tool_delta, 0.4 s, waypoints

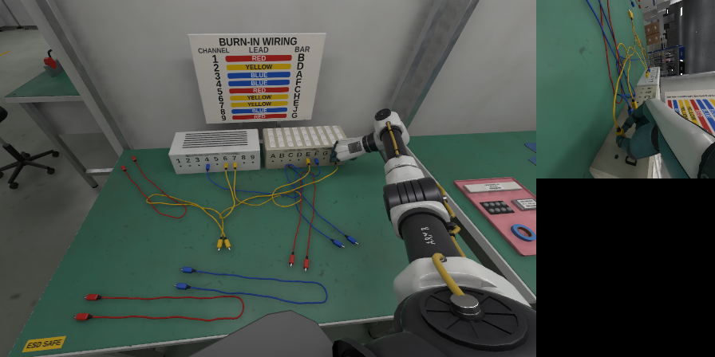R 270 561 640, -16 80 57, -96 -1 -26, 0, tips 18 37 124, 17 58 124, 7 45 63, -11 43 56, -22 42 51. Base. Head -25 44. Camera 1435, 1 72 69, 100 -2 0

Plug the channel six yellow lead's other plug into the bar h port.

R496498503503499503501t501530485i506469483m500501500r500500500l500500500 B500500500 E501500
